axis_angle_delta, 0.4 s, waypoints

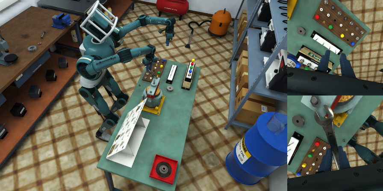R 412 104 1000, -1 0 -100, -67 -74 1, 17. L 490 381 1098, -1 0 -100, -39 92 1, 27. Base. Camera 731 -1142 2150, -18 63 -76, 95 32 4

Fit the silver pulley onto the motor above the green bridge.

right position: -1.6 -1.5 3.3; rotation: 0.07 0.70 0.71 0.1; gripper: 0.0
left position: 0.0 0.0 0.0
base: 0.0 0.0 0.0
